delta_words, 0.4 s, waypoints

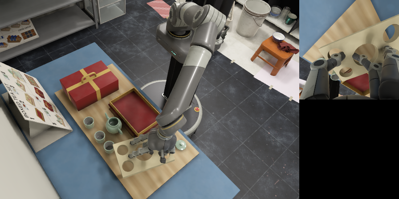R 102 968 416, -8 100 0, -99 -8 7, 19, tips 0 -23 175, 30 105 172, 0 19 177, -30 105 172. Camera 1909, 6 81 58, 100 -8 0

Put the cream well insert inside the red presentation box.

R left 18 up 1 away 55 tipaway 1 cw 18 close 15t500520492i500492504m500470486r500499500
